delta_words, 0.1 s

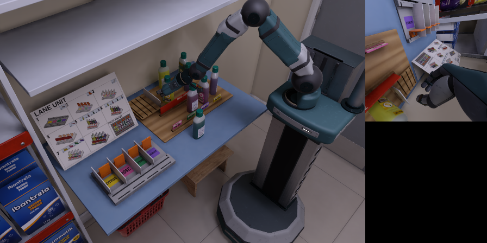R -76 974 1136, -29 68 67, -83 17 -54, 19, tips 15 30 125, 21 64 125, 4 64 126. Base. Camera 2022, 1 72 69, 100 -1 0

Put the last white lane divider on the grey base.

R left 14 down 10 away 18 cw 1 tipright 2 open 1t500500500i500501500m500500500 B500500500
